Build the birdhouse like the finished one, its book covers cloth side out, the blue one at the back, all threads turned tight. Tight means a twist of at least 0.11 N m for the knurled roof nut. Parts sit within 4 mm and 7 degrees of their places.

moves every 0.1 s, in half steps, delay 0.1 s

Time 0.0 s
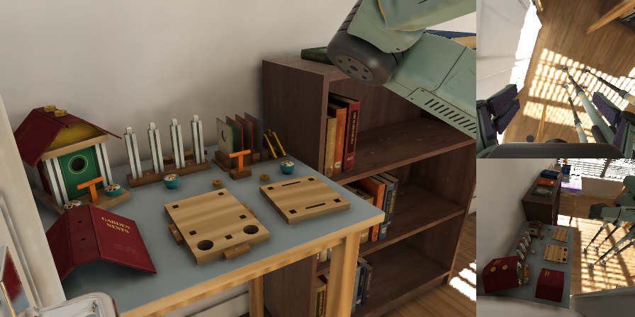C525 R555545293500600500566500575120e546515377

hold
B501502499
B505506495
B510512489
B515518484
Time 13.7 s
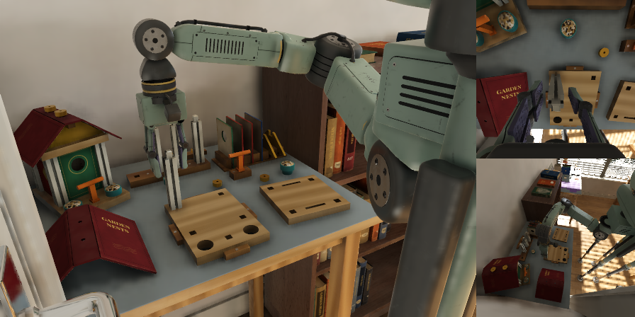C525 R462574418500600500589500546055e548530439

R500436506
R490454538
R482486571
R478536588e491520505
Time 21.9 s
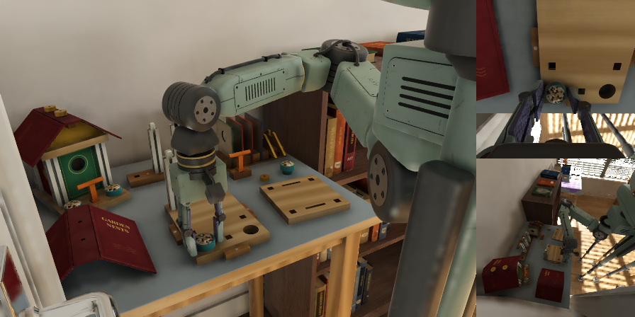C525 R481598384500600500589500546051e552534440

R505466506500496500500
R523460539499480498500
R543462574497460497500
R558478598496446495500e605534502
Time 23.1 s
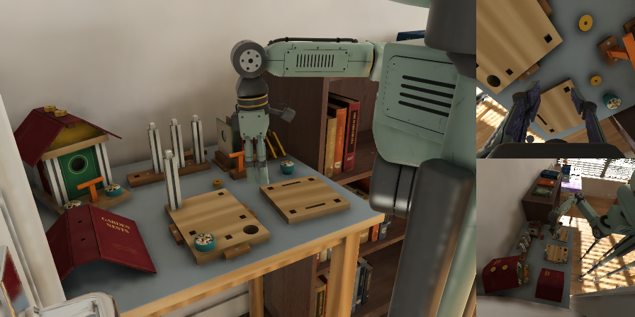C525 R512588436509600499506501600056e598534431

R566498614503436495500e534502481
R556504597503446495500e525514489
R544510579505456496500e518514493
R529516552505470496500
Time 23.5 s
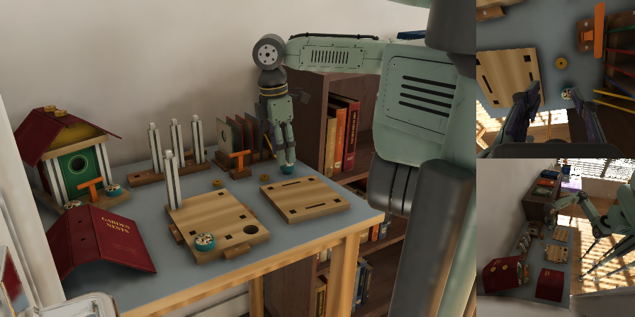C525 R526589458512599504463501593056e604536427

R512518526503486497500
R502512509502494499500
hold
hold
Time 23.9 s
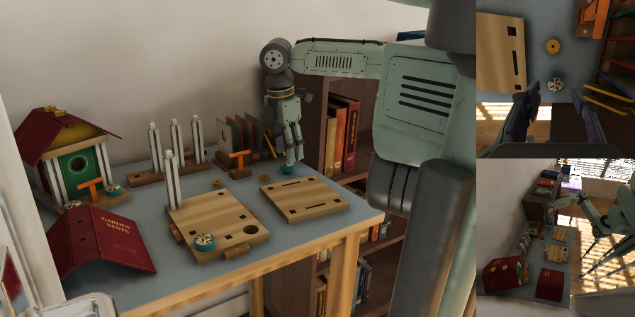C525 R528591463512599506454500589056e605537427

hold
hold
R497508500
R497516500
R499524498
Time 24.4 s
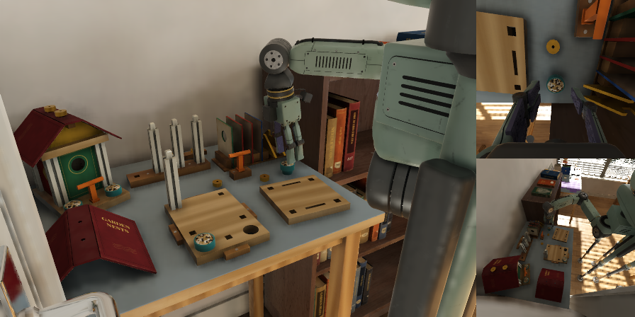C525 R528592463512599507454500589056e605537428

R500530500
R500526500
R500518500
R500510500
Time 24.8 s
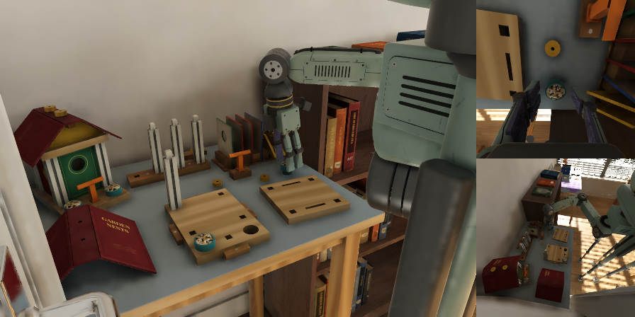C525 R528598463513599506454500589056e605541428

hold
hold
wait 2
R500500500500502500460
R500500500500502500460
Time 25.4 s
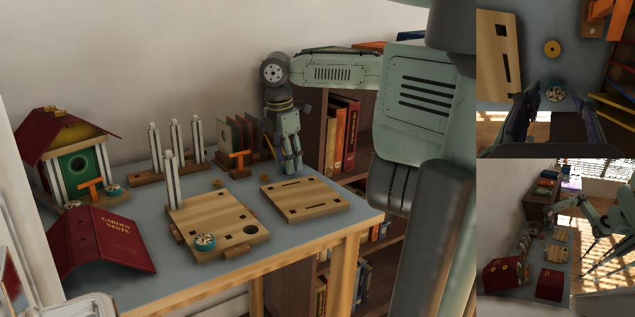C525 R528599463513599506454500589055e605541428

R500500500500500500460
R500500500500500500460
R500500500500500500460
R500500500500500500490
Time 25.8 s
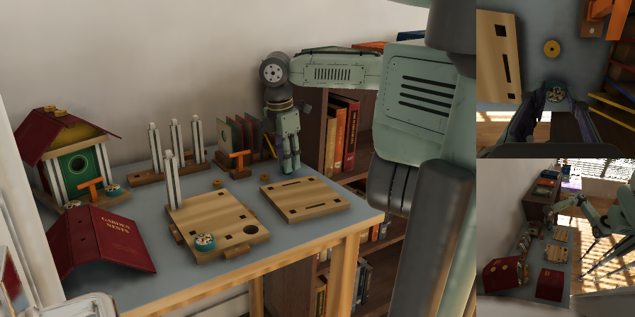C525 R528599463513599506454500589038e605541428

R500500500500500500490
R500500500500500500490
R500498500
R500494500
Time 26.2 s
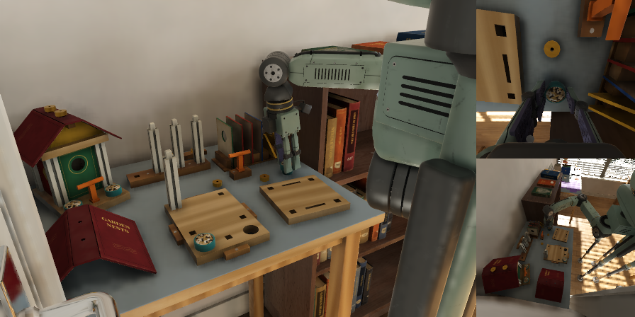C525 R528598463513599506454500589037e605541428

R495478488e500484497
R487458464e500470494
R474454433e495468497
R464468402e489476502
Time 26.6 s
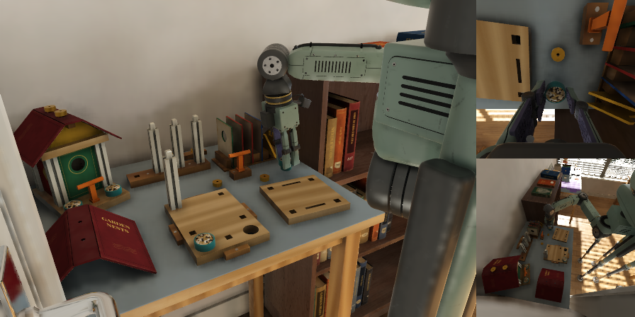C525 R525591455512599507454499589037e605536427

R456484385e478480508
R454492379e469482513
R454498376e457482518
R452500373e447478521
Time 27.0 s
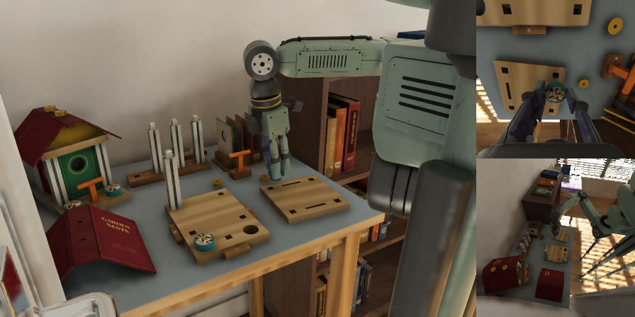C525 R516589430513599507454499589037e598532430

R452498373e433472523
R453498374e420474524
R457502382e413474522
R462510401e418480518
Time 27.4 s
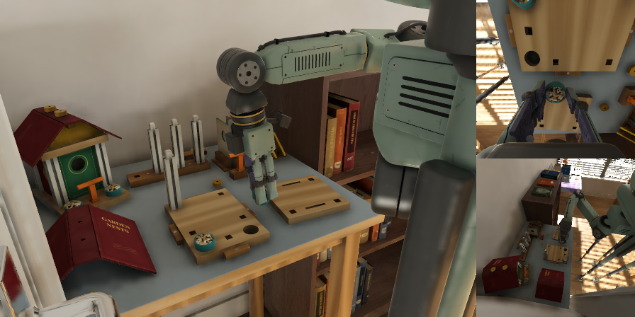C525 R506589404513599508454499589037e582525434

R474514433
R486518462
R494516484
hold
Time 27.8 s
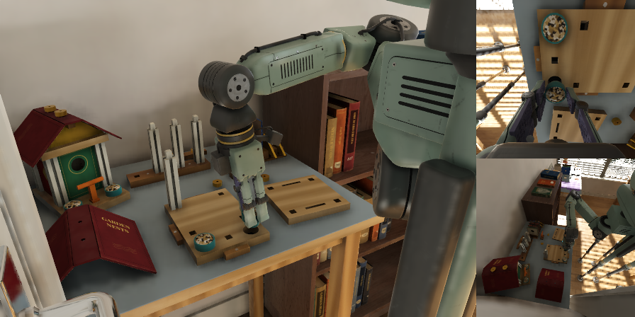C525 R503592395513599507454500589037e572524436

hold
hold
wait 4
R499504498
R497508500
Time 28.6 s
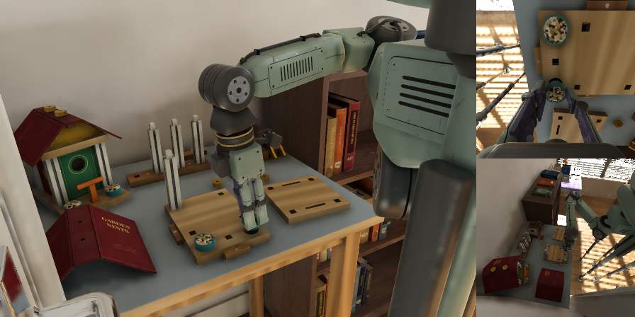C525 R502592395513599506454500589037e572525436

R497510500
R499510498
R500512500
R500512500
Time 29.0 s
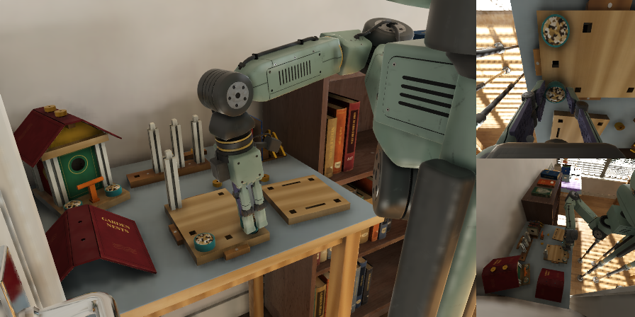C525 R502595394513599506454500589037e571526437

R500512500
R500512500
R500512500
R500510500
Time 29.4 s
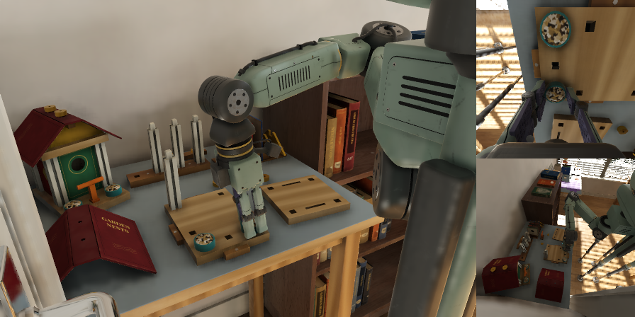C525 R502598394513599506454500589037e571527437

R500506500
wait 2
R500504500500500500512
hold
R500502500
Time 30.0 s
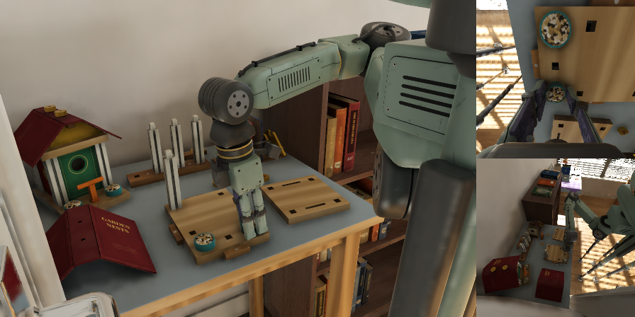C525 R502598394513599506454500589040e571527438

R500498500
R500480500
R500466500e506480492
R500464500
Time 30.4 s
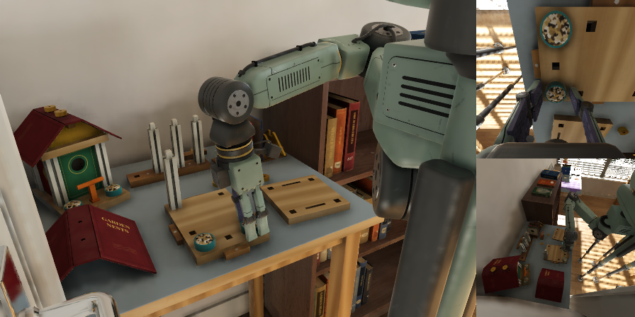C525 R502596394513599506454500589049e571527437

R500474500
hold
hold
R500500500
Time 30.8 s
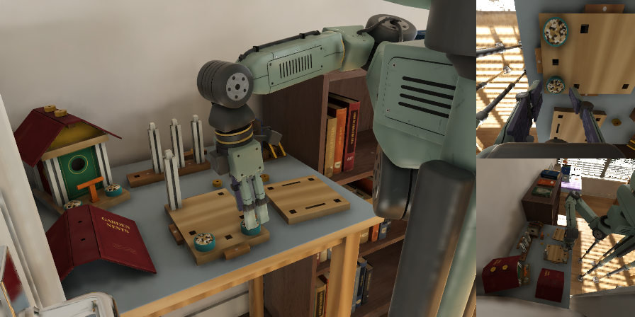C525 R502591394513599506454500589049e572524436

hold
R498498504500500500475
R497492527500500503500
R496482556498500504500
R496472588497500505500e552514493
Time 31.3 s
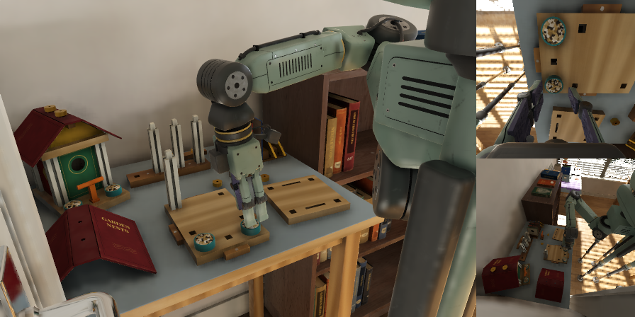C525 R501590398511599506454500589040e576526436

R494466610497500505500e552516493
R491464621498500507500e542514493
R491462624498500507500e530514495
R492462623498500507500e516510497
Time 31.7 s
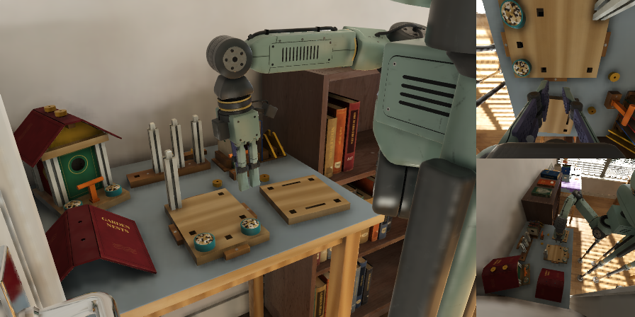C525 R500582422507600503454500589024e585529435

R492462623498500507500e506508500
R492462623500500506500e493504504
R489468620500498506500e485508507
R491498600500498506500e487516509
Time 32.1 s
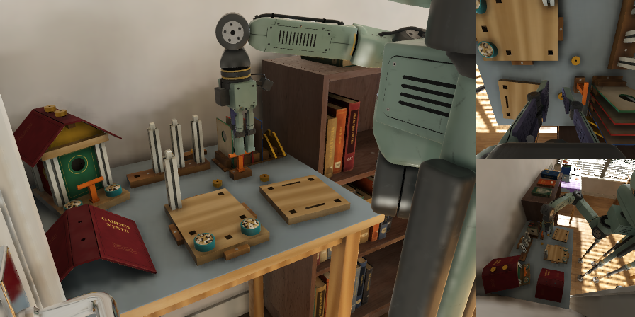C525 R499574448502600501454501589024e584531435

R493534572501500504500e492524509
R495554541e501530507
R496562514501500502500e502530506
R498562501
